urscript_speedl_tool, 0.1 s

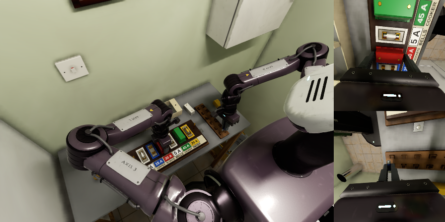R 329 816 461, 12 97 -20, -50 24 83, 9. L -14 818 365, 0 100 0, 51 0 -86, 82. Base. Camera 1734, 1 82 57, 100 -2 0

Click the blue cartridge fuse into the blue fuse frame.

speedl(in_tool([0.065, -0.017, -0.128, -0.01, 0.10, 0.34]), a=5) # right
rq_move(255) # right
speedl(in_tool([0.003, 0.001, -0.012, 0.00, 0.00, 0.00]), a=5) # left
rq_move(64) # left
set_base([0.000, 0.000, 0.00])
